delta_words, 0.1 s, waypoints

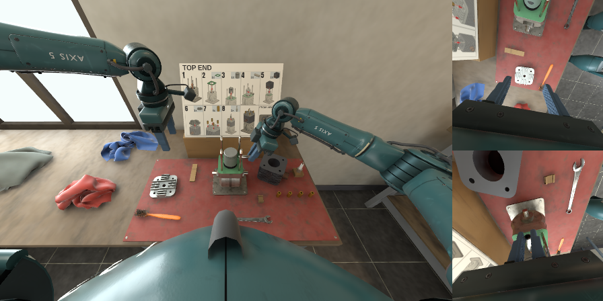R 95 421 378, -35 94 -1, 2 0 -100, 13. L -174 305 347, -1 100 0, -1 0 -100, 66. Base. Head 0 46. Camera 590, 0 72 70, 100 0 0

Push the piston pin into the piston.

R left 6 away 1 tipaway 0 close 13 L right 0 tipaway 1 B500500500 E499499
